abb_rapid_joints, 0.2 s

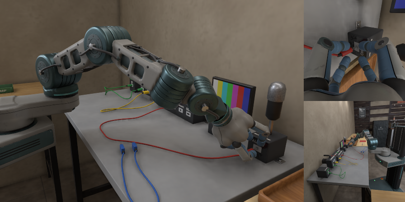R joints 25 66 61 60 -48 24 14, 428 -648 58, 67 -33 -67, 11 -84 53, 35, tips 0 -27 158, 27 0 158, 0 27 158, -27 0 157. Torso joints 531. Base. Camera -237 -788 391, 76 57 -31, 60 -80 0
MoveAbsJ [25.0,66.4,61.4,59.6,-47.8,24.2,13.7], vmax, fine, tool0;
g_MoveTo 35.3;
Set_thumb [0.0,-27.0,157.8];
Set_index [26.8,0.0,157.5];
Set_middle [0.0,27.3,157.7];
Set_ring [-26.5,0.0,157.4];
Set_torso [531.1];
Set_base [0.0,0.0,0.0];

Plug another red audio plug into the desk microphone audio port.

MoveAbsJ [25.1,66.8,61.9,59.8,-48.7,23.3,13.2], vmax, fine, tool0;
g_MoveTo 35.8;
Set_thumb [0.0,-27.0,157.5];
Set_index [27.1,0.0,157.5];
Set_middle [0.0,27.2,157.5];
Set_ring [-26.8,0.0,157.4];
Set_base [0.3,0.0,0.0];
